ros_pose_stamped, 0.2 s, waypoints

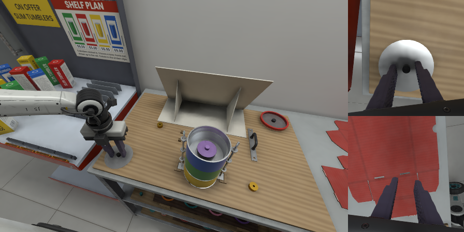R 397 -654 142, 0 0 -100, -94 34 0, 32. L 387 299 29, 0 -1 -100, 21 -98 1, 36. Base. Head 13 45. Camera 149 18 531, 69 15 -71, 22 -98 0
right_pose: {position: {x: 0.3971, y: -0.6536, z: 0.1420}, orientation: {x: 0.574, y: -0.819, z: 0.000, w: 0.001}}
right_gripper: {position: 0.0323}
left_pose: {position: {x: 0.3867, y: 0.2988, z: 0.0292}, orientation: {x: 0.994, y: 0.107, z: -0.001, w: 0.003}}
left_gripper: {position: 0.0363}
base: {forward: 0.0000, left: 0.0000, turn_left: 0.000}
head: {pan: 0.220, tilt: 0.785}

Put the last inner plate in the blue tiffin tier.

right_pose: {position: {x: 0.3972, y: -0.6537, z: 0.1418}, orientation: {x: 0.574, y: -0.819, z: 0.000, w: 0.001}}
left_pose: {position: {x: 0.3869, y: 0.2979, z: 0.0292}, orientation: {x: 0.994, y: 0.107, z: -0.001, w: 0.003}}
left_gripper: {position: 0.0003}
